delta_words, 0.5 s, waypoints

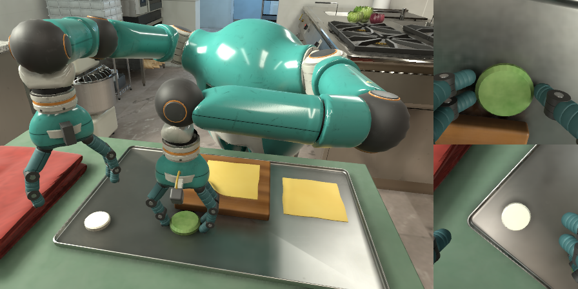R -236 333 424, 1 100 -1, 79 0 61, 107, tips 0 -63 146, 12 61 147, -12 61 147. L -51 406 417, 0 100 0, -100 0 6, 56, tips 0 36 146, 12 -37 147, -12 -37 147. Camera 427, 1 50 87, 100 -2 0

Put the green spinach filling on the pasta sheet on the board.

R right 0 close 33t500513499i500478494m500478493 L right 0 tipaway 0 close 22t500489498i500508499m500509499
